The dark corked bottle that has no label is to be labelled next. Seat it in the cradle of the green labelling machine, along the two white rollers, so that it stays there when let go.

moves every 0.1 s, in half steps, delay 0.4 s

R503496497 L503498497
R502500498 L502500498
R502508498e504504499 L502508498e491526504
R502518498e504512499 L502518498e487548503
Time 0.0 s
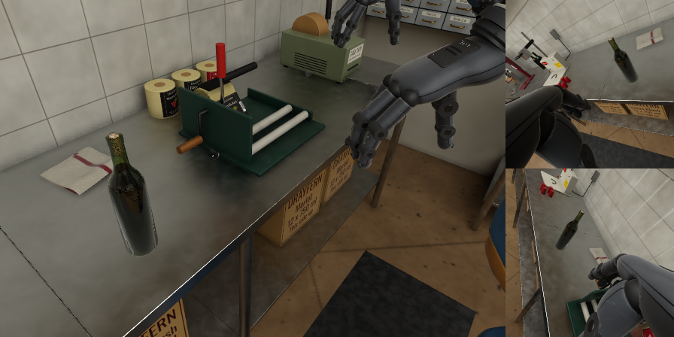C538 R563557437500600500400500491096t517487622i529606624m506607625r482607621e647545474 L550560343500600500600500509096t517513622i529394623m506393625r482393621e582517267

R503528497e504522499 L503530497e485558503
R503536497e509524498 L503538497e485560503
R503544497e515520497 L502546498e485564505
R502540498e509522496 L502542498e487560505
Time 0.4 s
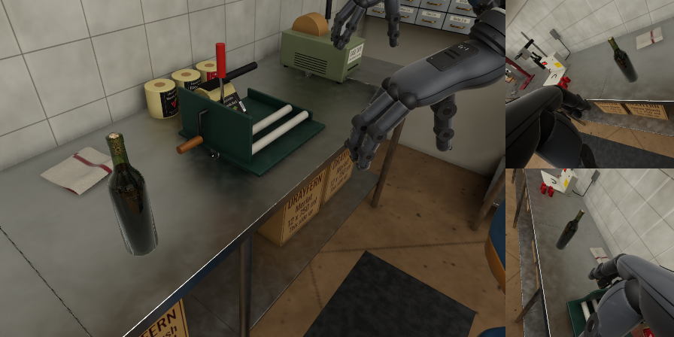C538 R563559437500600500400500491096t517487622i529606624m506607625r482607621e647545474 L550562343500600500600500509096t517513622i529394623m506393625r482393621e581519267

R502536498e505528497 L502536498e489554504
R502534498e500530498 L503534497e491550504
R503532497e500528498 L503532497e491546504
R503530497e503524497 L503530497e491544504
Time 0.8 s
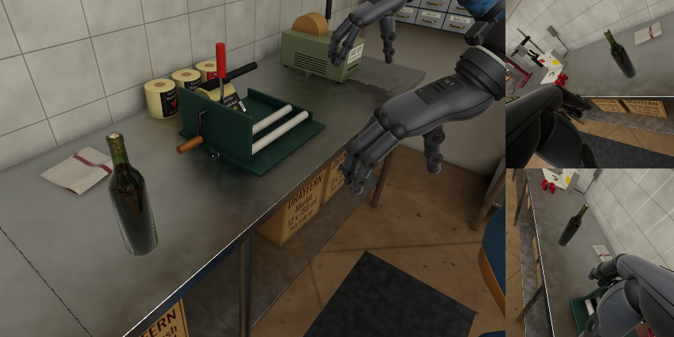C538 R563569437500600500400500491096t517487622i529606624m506607625r482607621e650550473 L549572343500600500600500509096t517513622i529394623m506393625r482393621e578533267

R502530498e501526496 L502532498e491546504
R502532498e498530498 L502534498e491548504
R502528498e500528498 L502530498e491542504
R503530497e503522497 L504530499e491542504
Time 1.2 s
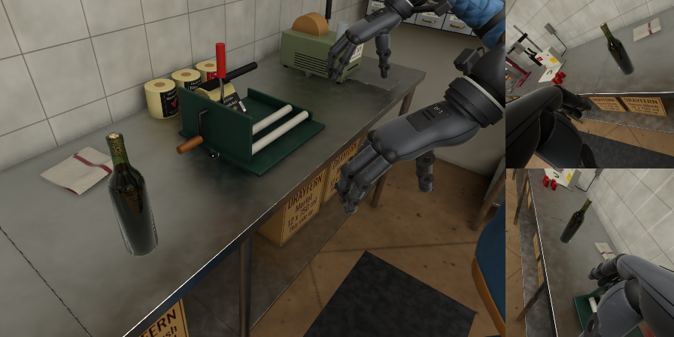C538 R563577437500600500400500491096t517487622i529606623m506607625r482607621e651556472 L549579343500600500600500509096t517513622i529394623m506393625r482393621e576544267

R503528497e501522496 L505530497e491542504
R502526498e499526496 L503528497e491540504
R502532498e501530496 L500532498e491544504
R502534498e501528496 L502534498e489546506
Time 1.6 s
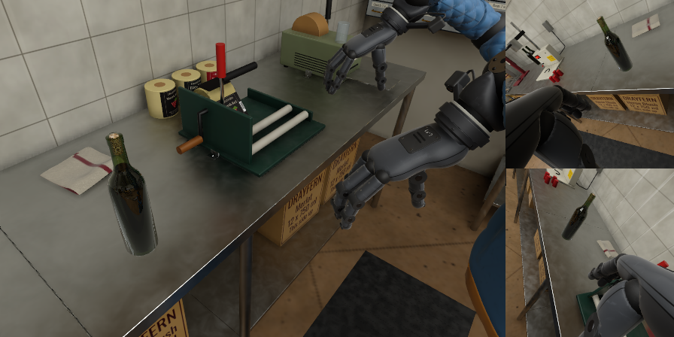C538 R562584437500600500400500491096t517487622i529606623m506607625r482607621e652562472 L549587343500600500600500509096t517513622i529394623m506393625r482393621e573554268

R502528498e501524496 L502528498e490542506
R504528499e501524494 L502528498e491540504
R505532497e501528494 L505532497e489546504
R503530497e499528494 L503532497e489546506
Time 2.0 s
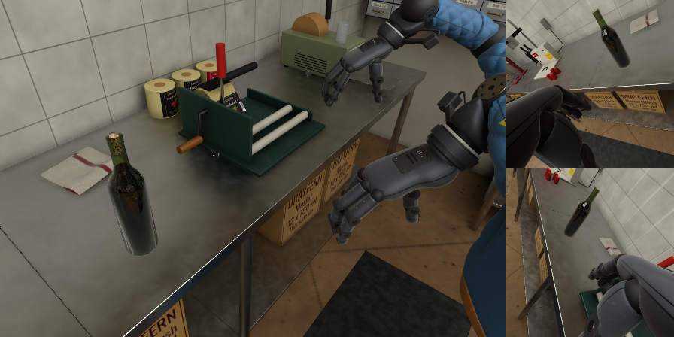C538 R562592437500600500400500491096t517487622i529606623m506607625r482607621e653567471 L549595343500600500600500509096t517513622i529394623m506393625r482393621e571564269

R502532498e499528494 L502534498e488548508
R502532498e501528494 L502532498e488546508
R504532499e502528492 L504532499e489540504
R504534499e502530492 L505534497e489536502
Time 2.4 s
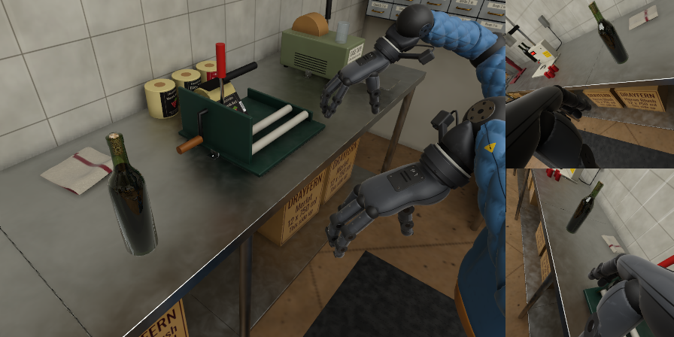C538 R562599437500600500400500491096t517487622i529606624m506607625r482607621e654573469 L549602343500600500600500509096t517513622i529394623m506393625r482393621e569574269

R504530499e502530492 L505530497e489532502
R505522497e500530492 L504522499e491526502
R505512497e499520494 L504512499e493516503
hold
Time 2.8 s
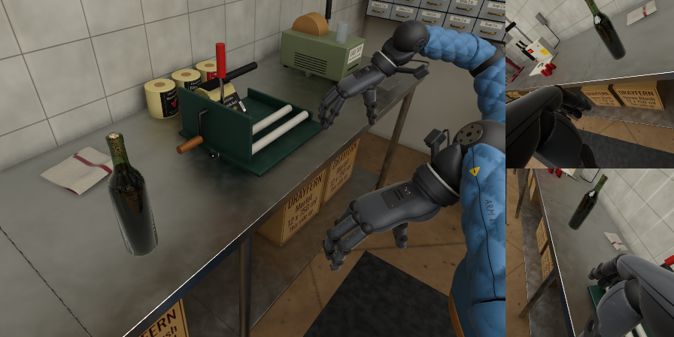C538 R563607437500600500400500491096t517487622i529606623m506607625r482607621e656580468 L549610343500600500600500509096t517513622i529394623m506393625r482393621e566583270

hold
R504498499
hold
hold
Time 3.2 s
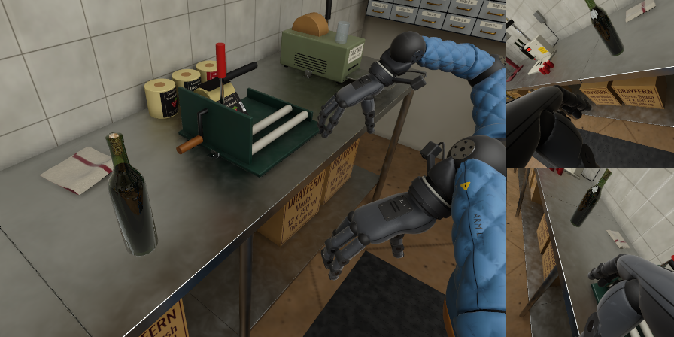C538 R563612437500600500400500491096t517487622i529606623m506607625r482607621e657586466 L549615343500600500600500509096t517513622i529394623m506393625r482393621e564589271

R477504495502498500500
R451508489503494503500
R434512484507484508500
R427514480512478513500
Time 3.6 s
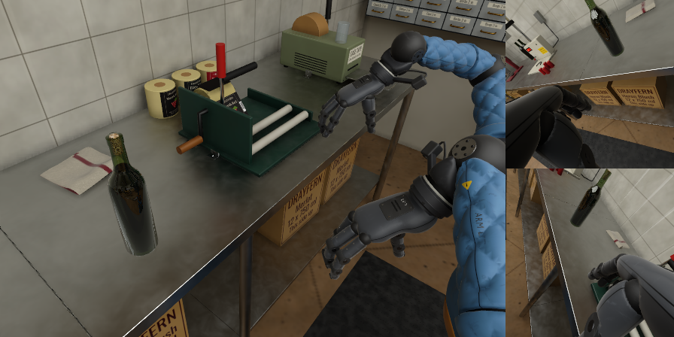C538 R563612437500600500400500491096t517487622i529606623m506607625r482607621e657585466 L550615343500600500600500509096t517513622i529394623m506393625r482393621e565589271

R424516473515474516500
R425516467515472518500
R424516463516472520500
R423516459518472520500
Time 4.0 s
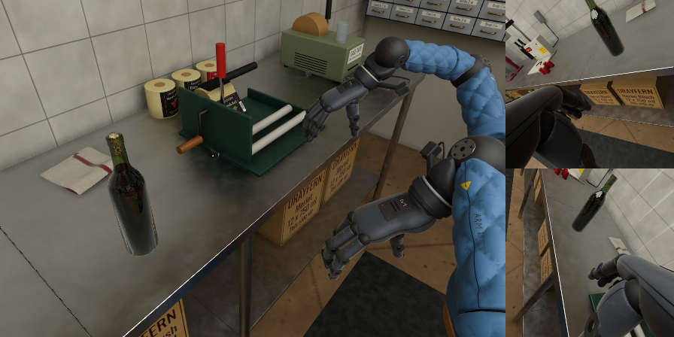C538 R551614435496600504402497483096t517487622i529606623m506607625r482607621e647587469 L550615343500600500600500509096t517513622i529394623m506393625r482393621e564589271

R424516455518474520500
R425518451518476522500
R428518445517478524500
R430516444519480525500
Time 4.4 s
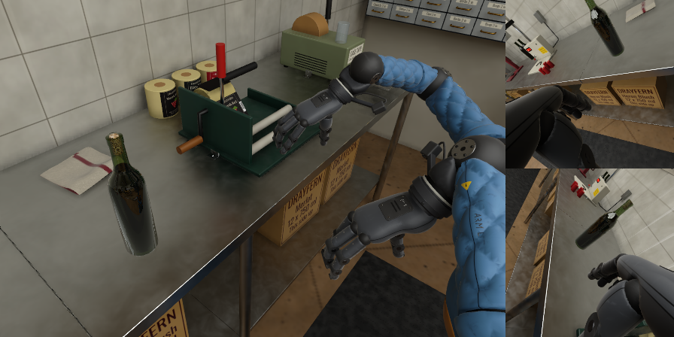C538 R533619428481597514409488461096t517487622i529606623m506607625r482607621e627597472 L550615343500600500600500509096t517513622i529394623m506393625r482393621e565589271

R433516442519480527500e434548465
R433516442519480527500e444542465
R435516443521482527500
R437516441523484527500
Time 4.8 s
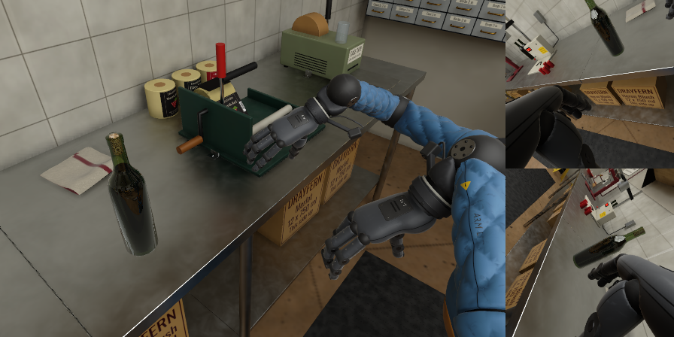C538 R515623418462590522420480443096t517487622i529606623m506607625r482607621e606615468 L550615343500600500600500509096t517513622i529394623m506393625r482393621e565589271

R439518440523486527500
R443516443523488527500
R446514445525488528500
R448514448525490526500
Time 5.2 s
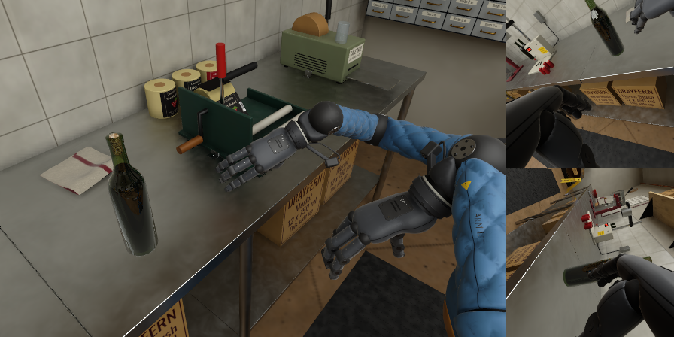C538 R498627405442577528434476429096t517487622i529606623m506607625r482607621e592626460 L550615343500600500600500509096t517513622i529394623m506393625r482393621e565589271

R451512451525492526500
R453512453527492526500
R456512458527494524500
R459510460527496524500
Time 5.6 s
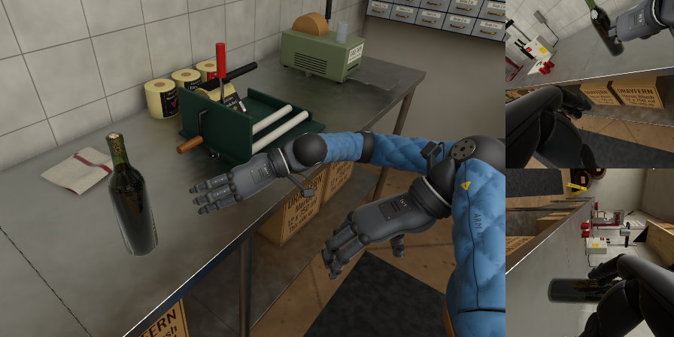C538 R484630393426557535446478419096t517487622i529606623m506607625r482607621e582634450 L550615343500600500600500509096t517513622i529394623m506393625r482393621e565589271

R465508466528496522500
R467508472526496520500
R472504478523498517500
R475504482519500514500
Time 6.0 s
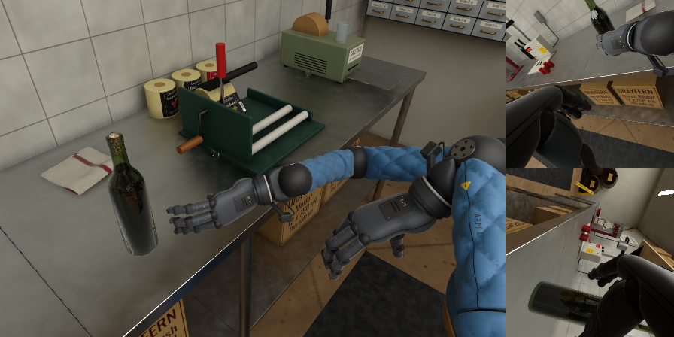C538 R472633384415534540453486413096t517487622i529606623m506607625r482607621e575639440 L550615343500600500600500509096t517513622i529394623m506393625r482393621e565589271

R475502484514500509500
R474500488507500504500
R485498493
hold
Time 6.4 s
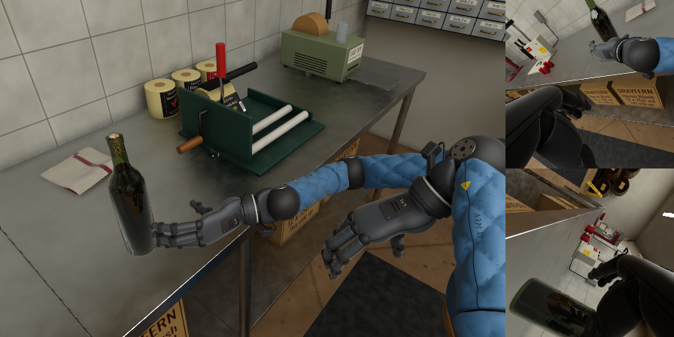C538 R465634378411514543456497410096t517487622i529606623m506607625r482607621e571643433 L550615343500600500600500509096t517513622i529394623m506393625r482393621e565589271

R502496498
hold
R498496502t500502501i500498501m500497500r500497500
R470496514t500504501i500496501m500495500r500495500
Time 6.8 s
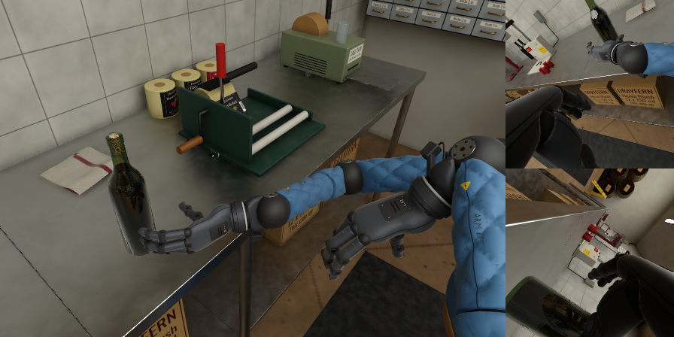C538 R460635376411509544456500410096t517487622i529606623m506607625r482607621e569643428 L550615343500600500600500509096t517513622i529394623m506393625r482393621e565589271

R441496526m500495500
R425498533t500504501i499495500m500495500r500495500
R425498535t500508501i499494500m500495500r500495500
R445496527i499495500m500495500r500495500
R468496516502498502500i499494500m500495500r500495500
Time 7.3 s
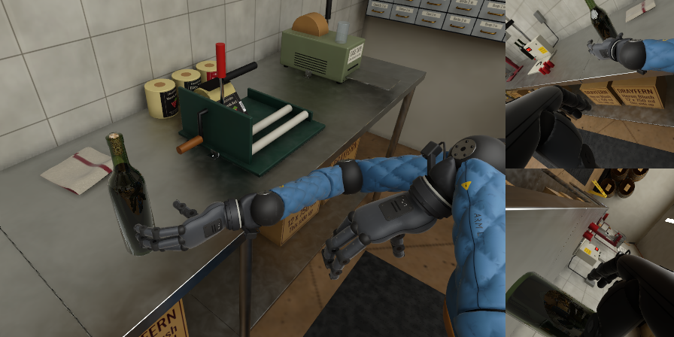C538 R455634379411509544456500410096t517490623i529603624m506603625r482603621e568642427 L550615343500600500600500509096t517513622i529394623m506393625r482393621e565589271

R487496505t500503500i499494500m500495500r500495500
R500496500500500500500t500503500i499495500m500495500r500495500
Rt500503500i499494500m500495500r500495500
Rt500503500i499495500m500495500r500495500
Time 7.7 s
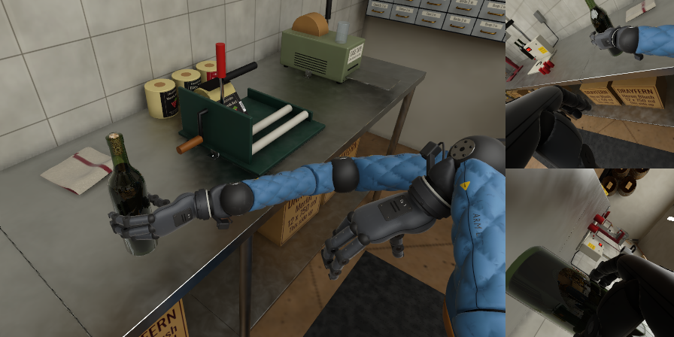C538 R440635386411509544456500410082t517498624i528596625m506597625r483597621e562636422 L550615343500600500600500509096t517513622i529394623m506393625r482393621e565589271

R502496498t500503500i500499500m500495500r500495500
Rt499503500m500495500r500495500
Rt499503500m500495500r500495500
Rt500503500i500496500m500499500r500499500
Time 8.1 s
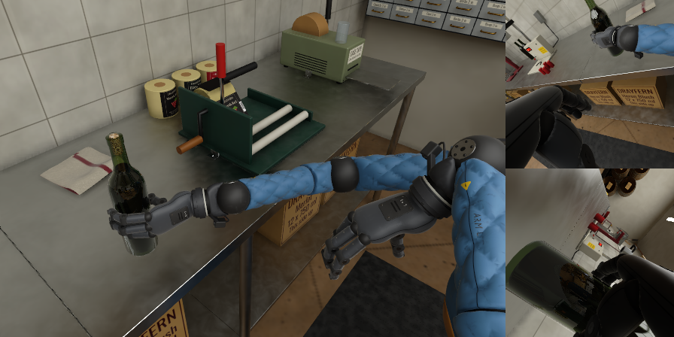C538 R439635386410508544456500410072t517501624i527589625m506591625r483591621e561635421 L550615343500600500600500509096t517513622i529394623m506393625r482393621e565589271

Rt501516500i499490500m500496500r500498500
R504496499t502528498i499484499m500493499r500496500
Rt502532497i499483499m500491499r500495500
Rt502532495i499481498m500489498
Ri498480498m500488498
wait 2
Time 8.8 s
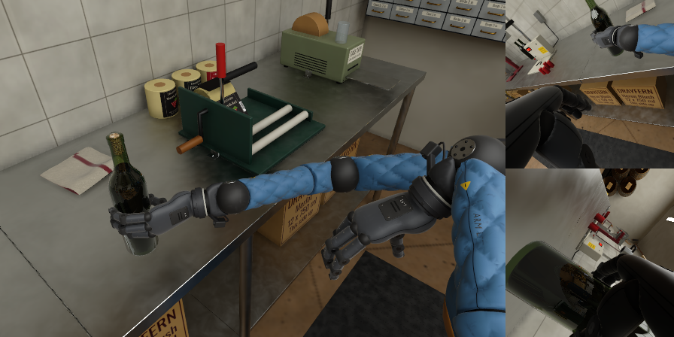C538 R439635387411508544456500410064t517507624i527587625m506587625r484587621e561635421 L550615343500600500600500509096t517513622i529394623m506393625r482393621e565589271

hold
R505494497
R505494495
R505492495
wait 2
R507490497
R510474500
R516454503
R531432507494502499500
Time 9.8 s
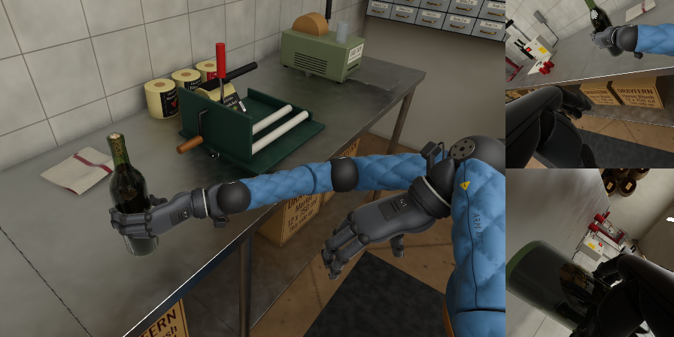C538 R439635386411508544456500410063t517506624i527586624m506586624r484587621e561635421 L550615343500600500600500509096t517513622i529394623m506393625r482393621e565589271

R549422511487508495500t498532495m500490499r500495500
R556432516479514491500e510482531
R555452518474518488500e509490523
R551464519472520488500e507496514
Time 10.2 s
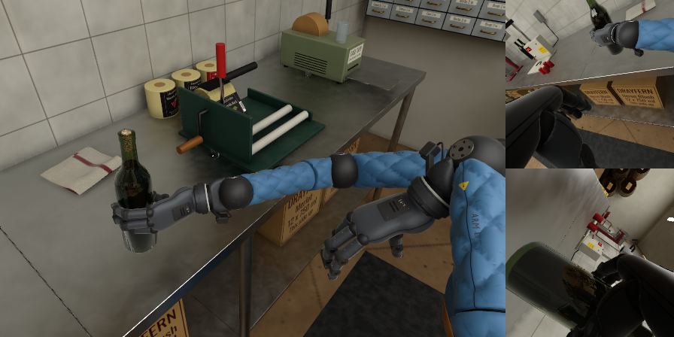C538 R441630387411509544456500410063t520506624i527587624m506586624r484585621e562633423 L549615343500600500600500509096t517513622i529394623m506393625r482393621e565589271

R549468519472520488500t497532495e504496509
R551472521472520486500
R554474524472522486500
R556474526472522486500
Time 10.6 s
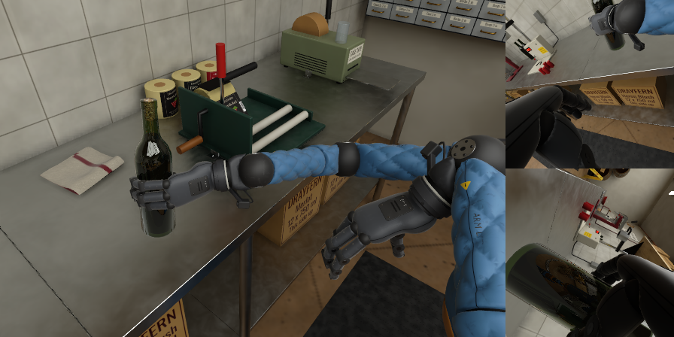C538 R453619391417523551446490417063t520506624i527586624m506585624r484584621e564630431 L550615343500600500600500509096t517513622i529394623m506393625r482393621e565589271

R557476529472522486500t497532495i499481498
R558476533474524488500
R562480536474524488500
R563482538474524486500
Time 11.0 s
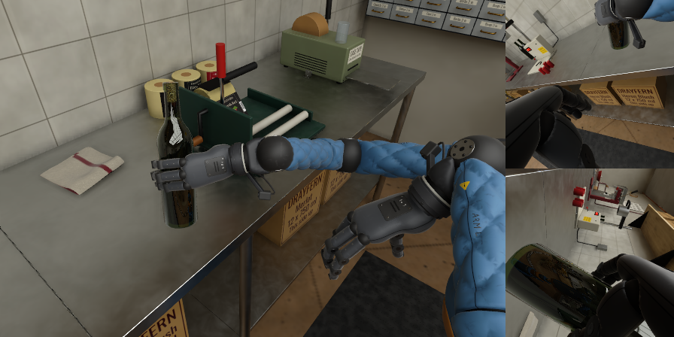C538 R464616397429543556432479430063t519506624i527586625m506585624r484585621e566629434 L549615343500600500600500509096t517513622i529394623m506393625r482393621e565589271

R564482543474524486500
R566484545474524488500
R567486547474526488500
R567486551476526487500e522490529
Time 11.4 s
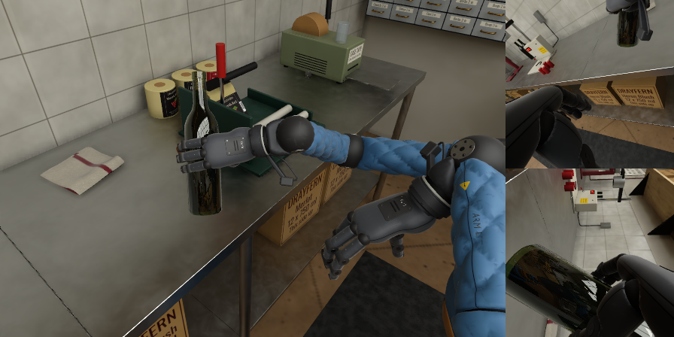C538 R478614405444561556419474448063t518506623i527586624m506585624r484585621e569629438 L550615343500600500600500509096t517513622i529394623m506393625r482393621e565589271

R566488555476526487500
R567488560476526489500
R566490562476526489500
R564492563476528489500
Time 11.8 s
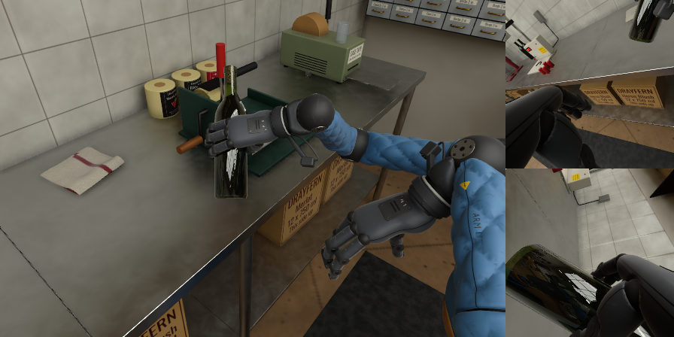C538 R492613415460576551409473469063t517505623i527586624m506585624r484585621e573628444 L550615343500600500600500509096t517513622i529394623m506393625r482393621e565589271

R561492567477528491500e548484543
R559494568477528491500e567462558
R558494572477528491500e577456558
R555494575477530493500e572468544
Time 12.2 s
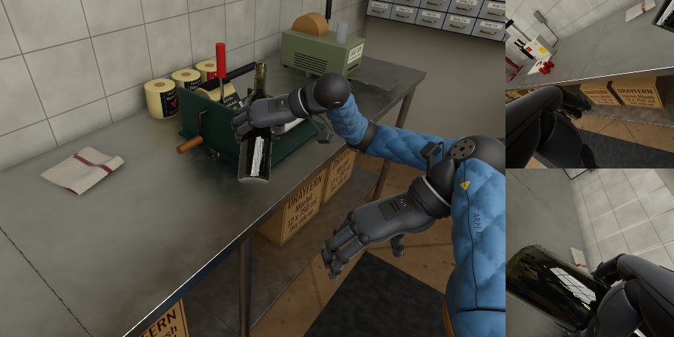C538 R507613429477588542403478493063t517505623i527585624m506585624r484585621e581626452 L550615343500600500600500509096t517513622i529394623m506393625r482393621e565589271

R549496574479530495500e570476536
R540498568480526496500e565472529
R535496565482524496500
R530496562484524499500
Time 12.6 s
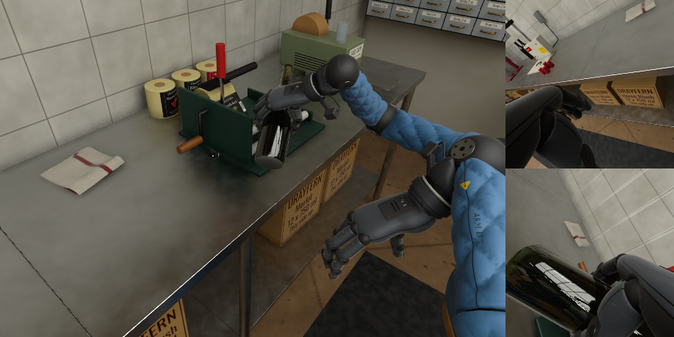C538 R520614445490595529403485517063t516506623i527585624m506585624r484585621e596619464 L550615343500600500600500509096t517513622i529394623m506393625r482393621e565589271

R524496558484524500500t502533496i499482499r500496499e590390511
R524496560483524502500e573408502
R522496570481526504500
R512502578480526506500
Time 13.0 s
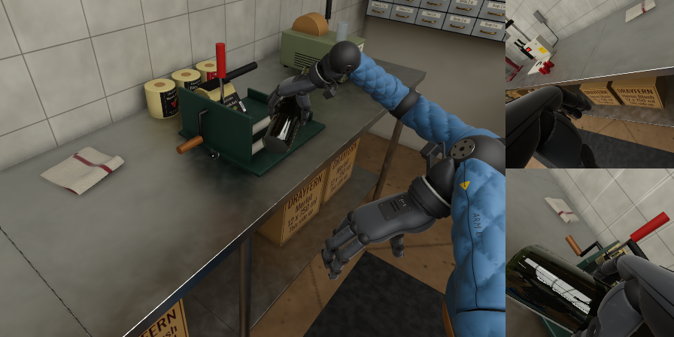C538 R528616460497599515408492538063t515506623i527585624m506586624r484586621e612611470 L549615343500600500600500509096t517513622i529394623m506393625r482393621e564589271

R491514586485522505500
R473518586491516504500t504533496i499482498r500495500
R456526570
R447532554500502502500
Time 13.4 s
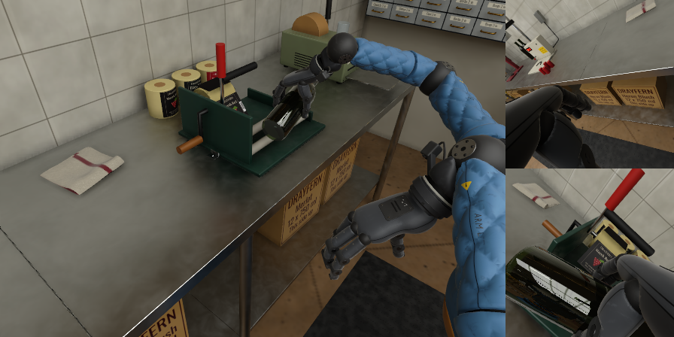C538 R532618474497600500417498556063t515506623i527586625m506586624r484586621e628593471 L550615343500600500600500509096t517513622i529394623m506393625r482393621e564589271

R450538532500500500500e418596484
R460538514e438560482
R473528500e462538486
R486522497
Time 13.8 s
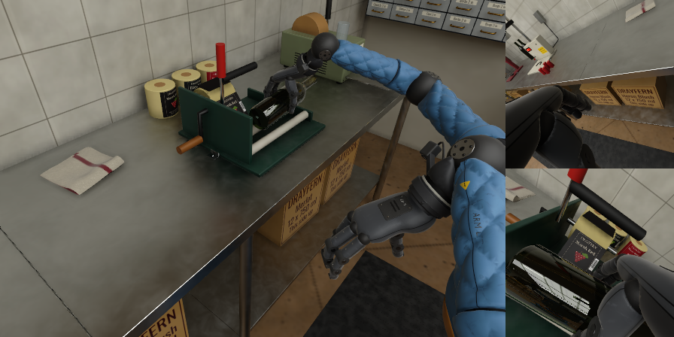C538 R524625492494600493423500564063t516506623i527586625m506586624r484586621e622600472 L550615343500600500600500509096t517513622i529394623m506393625r482393621e564589271

R497508497
hold
hold
R505488495
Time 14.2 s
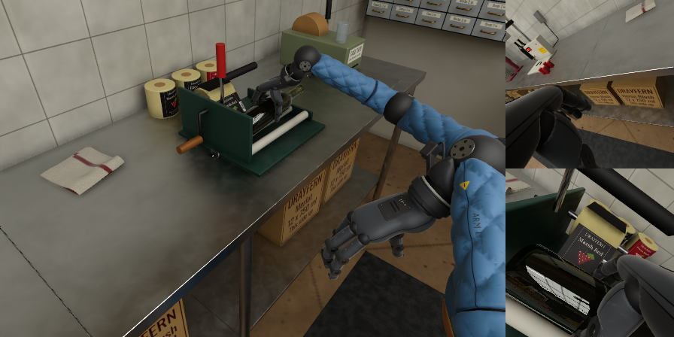C538 R515635496495600493423500564063t516506624i527586625m506586624r484586621e609614470 L550615343500600500600500509096t517513622i529394623m506393625r482393621e564589271

hold
R503492495
R499496494t504533496i499482498r499496499
R500498492
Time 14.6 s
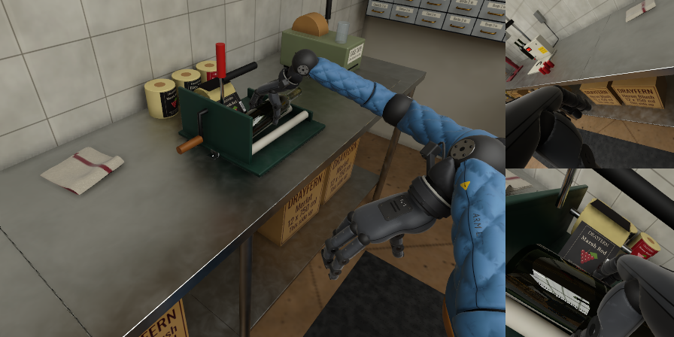C538 R514637496495600493423500564063t516506624i527586625m506586624r484586621e609615469 L550615343500600500600500509096t517513622i529394623m506393625r482393621e564589271

R500496492
R502496492i499481498r499495500
R501498494
R503500495
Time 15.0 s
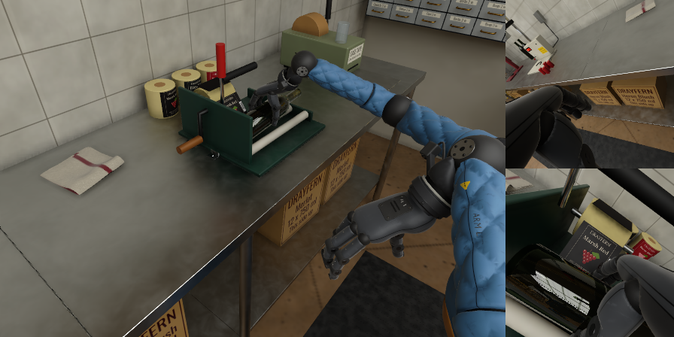C538 R513638496494600493423500564063t517506624i527586625m506586624r484586621e608616469 L550615343500600500600500509096t517513622i529394623m506393625r482393621e564589271

R503500495
R503498497
R505498497
R507500497
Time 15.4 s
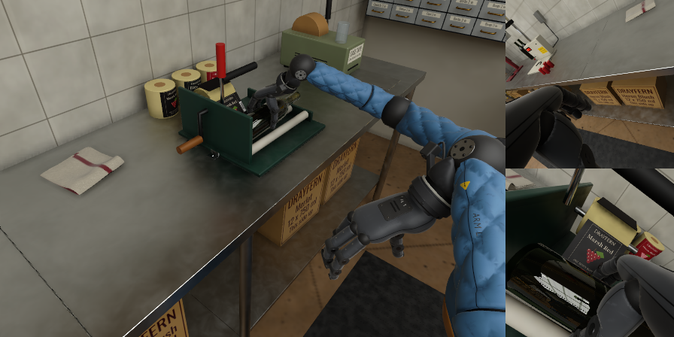C538 R513640495495600494423500564063t518506624i527586625m506586624r484586621e608617469 L550615343500600500600500509096t517513622i529394623m506393625r482393621e564589271

R507500497
R504500499
R504500499
R505502497
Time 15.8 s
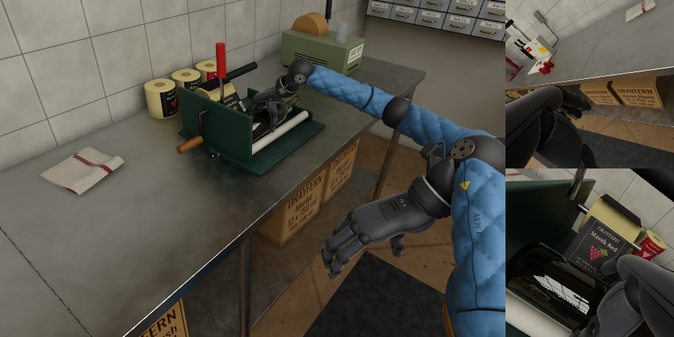C538 R512642494495600493423500564063t518506624i527586625m506586624r484586621e608617469 L550615343500600500600500509096t517513622i529394623m506393625r482393621e564589271

R505502497
R502490498
hold
hold
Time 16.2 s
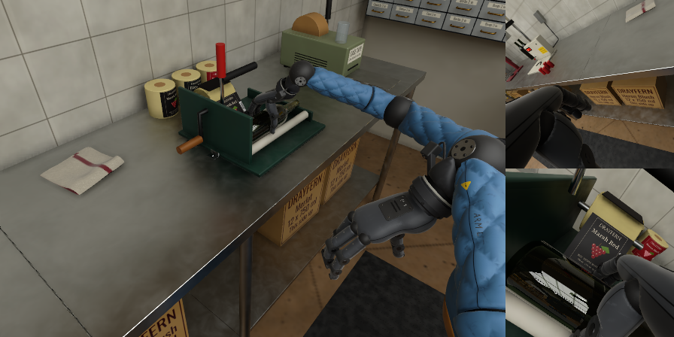C538 R512644494494600493423499564063t517506624i527585625m506585625r484586621e609617469 L550615343500600500600500509096t517513622i529394623m506393625r482393621e564589271

Ri499483499m500491499r499496499
hold
hold
R504496499t502524498i500488499m500494499r499497500
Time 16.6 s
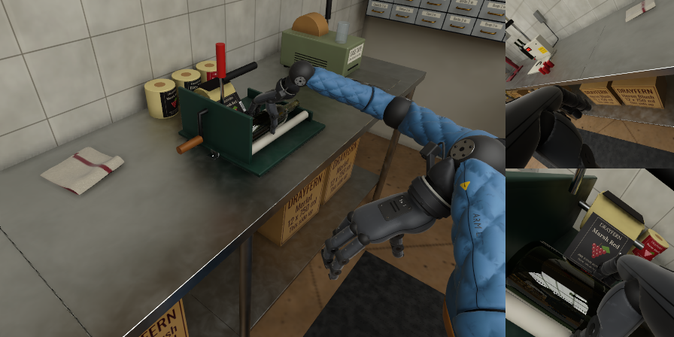C538 R512644494494600493423500564063t517505624i527585625m506585625r484585621e609617469 L550615343500600500600500509096t517513622i529394623m506393625r482393621e564589271

Rt501507500i500496500m500498500r500499500
R502494498t500499500i500501500m500501500r500501500
R503492497t500499500i500501500m500501500r500501500
R505492497t500499500i500502500m500502500r500502500
R505490497t500499500i500503500m500503500r500503500
R507480495t500496500i501507500m500508500r499507500
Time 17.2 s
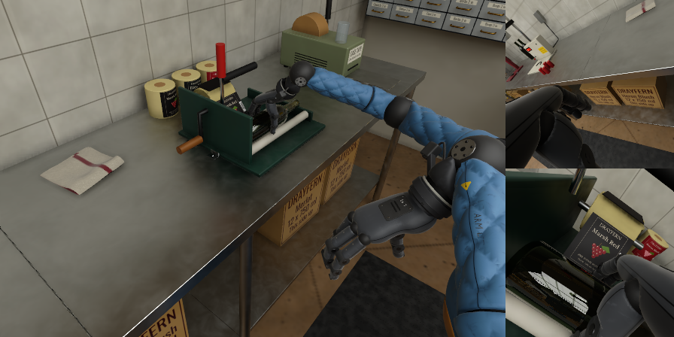C538 R512644494494600494423499564065t517504623i527586625m506586625r484586621e609617469 L550615343500600500600500509096t517513622i529394623m506393625r482393621e564589271

R508464493t500491500i501512500m500512500r499511500
R512446490t500493500
R518434485t500497500i500505500m500505499
R527422477t500501500
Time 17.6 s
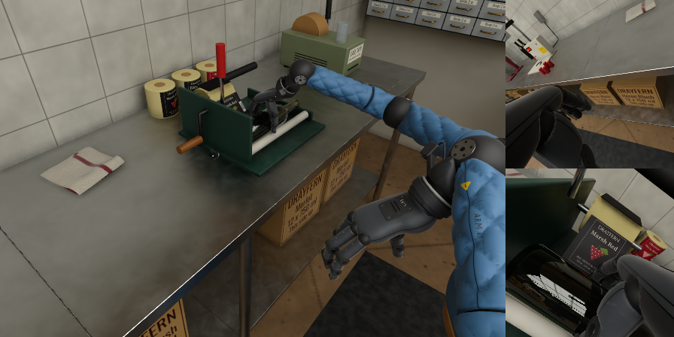C538 R512642494494600494423500564072t517501623i527589625m506589625r484589621e609617469 L550615343500600500600500509096t517513622i529394623m506393625r482393621e564589271

R537418471i500499500
R542422466
R543432464
R540444468
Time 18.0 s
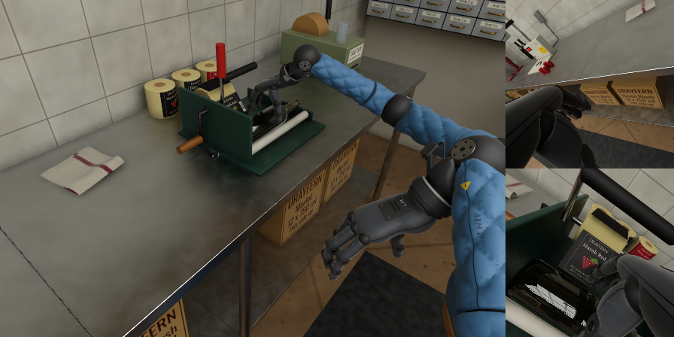C538 R515630492494600494423500564090t517493624i528600625m506599625r483599621e607615469 L550615343500600500600500509096t517513622i529394623m506393625r482393621e564589271

R535456471
R530466476
R523474480
R513484488
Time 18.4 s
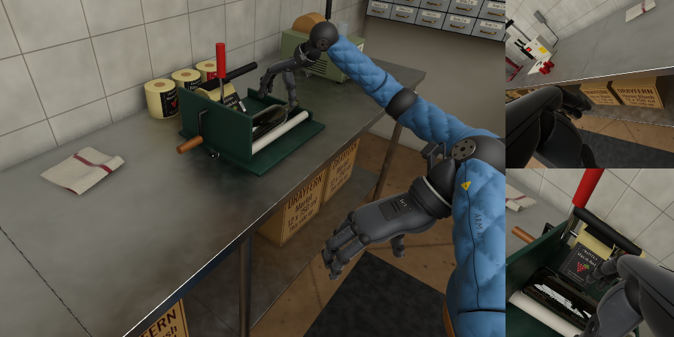C538 R523614485494600494423499564088t517494624i528599625m506599624r483599621e609611470 L550615343500600500600500509096t517513622i529394623m506393625r482393621e564589271

hold
hold
hold
hold
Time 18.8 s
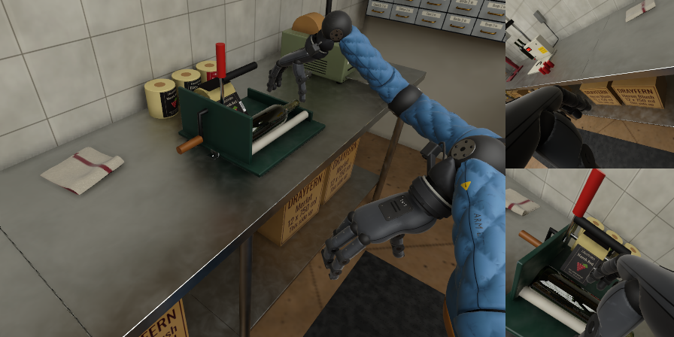C538 R529608480494600494423500564088t517494624i528599625m506599624r483599621e611609470 L550615343500600500600500509096t517513622i529394623m506393625r482393621e564589271

hold
hold
hold
hold
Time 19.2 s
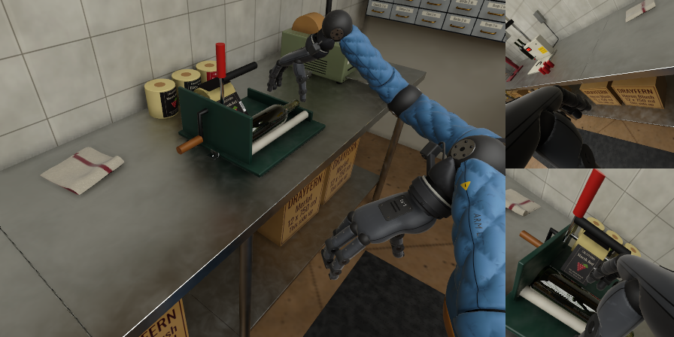C538 R529608480494600494423500564088t517494624i528599625m506599624r483599621e611609470 L550615343500600500600500509096t517513622i529394623m506393625r482393621e564589271

hold
hold
hold
hold
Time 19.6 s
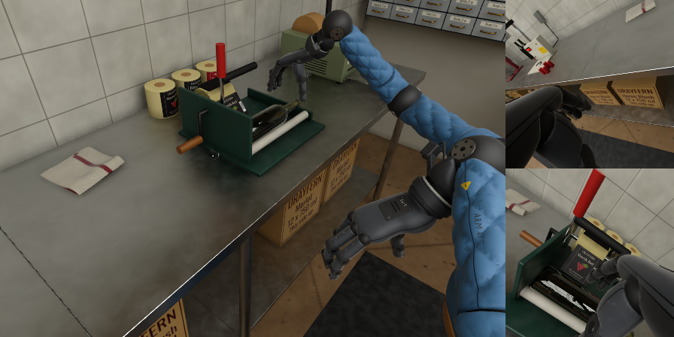C538 R529608480495600494423500564088t517494624i528599625m506599624r483599621e611609470 L550615343500600500600500509096t517513622i529394623m506393625r482393621e564589271

hold
hold
hold
hold
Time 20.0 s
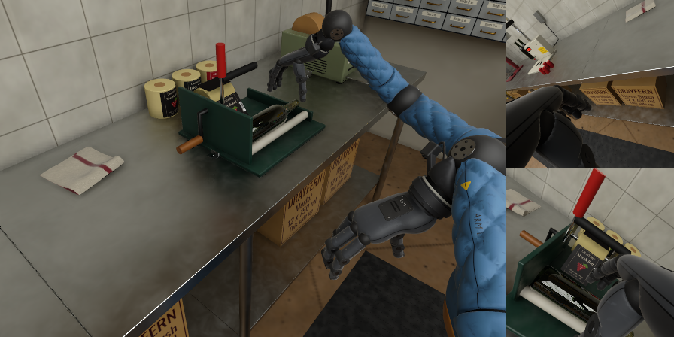C538 R529608480495600494423500564088t517494624i528599625m506599624r483599621e611609470 L550615343500600500600500509096t517513622i529394623m506393625r482393621e564589271

done
